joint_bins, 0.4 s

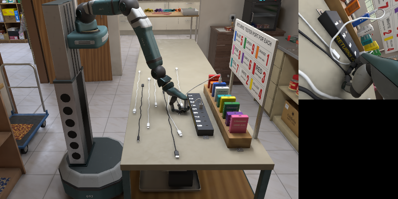R joints 37 74 81 -20 -30, 580 -396 -2, -3 -36 -93, 97 -23 6, 1, tips 17 35 106, 19 57 107, 6 44 74. Torso joints 800. Base. Camera 452 -1497 639, -2 89 -45, 100 2 -1

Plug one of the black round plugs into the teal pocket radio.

128 128 128 128 128 0 128 129 127 128 126 127 128 128 125 128 128 128 128
